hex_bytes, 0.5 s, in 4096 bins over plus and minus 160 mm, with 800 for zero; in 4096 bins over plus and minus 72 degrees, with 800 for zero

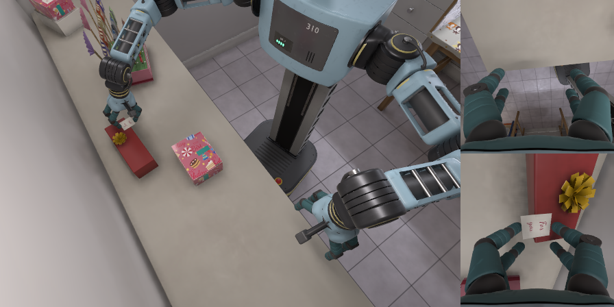R -399 760 508, -25 96 -11, -74 -26 -61, 43, tips 19 -30 131, 19 30 131, -19 30 131, -19 -29 131. L 186 567 94, 0 100 0, -45 0 89, 100, tips 19 58 131, 19 -58 131, -19 -58 131, -19 58 131. Base. Camera 1680, -2 90 43, 100 2 0

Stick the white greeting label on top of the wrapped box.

7F982E790800800800BC68008538008007907F48007907F48008707F48008008008008008001AC800800800800800800800800800800800800800800800
